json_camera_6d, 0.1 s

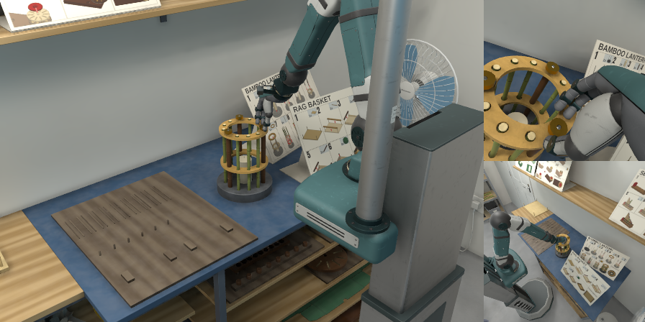R 66 -118 1582, -19 88 43, -23 -47 85, 35, tips 14 22 124, 24 72 125, 6 72 125. Base. Camera 1764, -2 -88 -48
{"arm": {"position": [0.066, -0.118, 1.582], "rotation": [-0.955, -0.060, -0.291, -0.231, -0.468, 0.853], "gripper": 0.035, "thumb": [0.014, 0.022, 0.124], "index": [0.024, 0.072, 0.125], "middle": [0.006, 0.072, 0.125]}, "base": [0.000, 0.000, 0.000]}

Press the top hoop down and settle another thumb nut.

{"arm": {"position": [0.066, -0.122, 1.580], "rotation": [-0.955, -0.059, -0.290, -0.230, -0.469, 0.853], "gripper": 0.034, "thumb": [0.015, 0.023, 0.124], "index": [0.024, 0.071, 0.126], "middle": [0.006, 0.071, 0.125]}, "base": [0.000, 0.000, 0.001]}
